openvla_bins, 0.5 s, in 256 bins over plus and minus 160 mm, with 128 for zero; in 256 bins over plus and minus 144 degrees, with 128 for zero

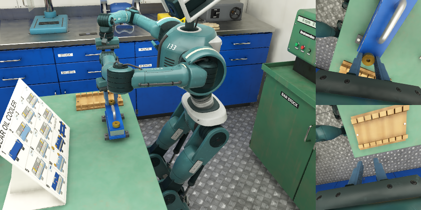R -249 -221 1446, -1 85 52, -97 12 -23, 28. L -212 -17 1304, -1 85 52, -88 23 -40, 31. Base. Camera 750, 2 -85 -52

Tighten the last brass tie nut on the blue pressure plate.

128 128 128 128 128 128 64 128 128 128 128 127 128 95 128 128 128
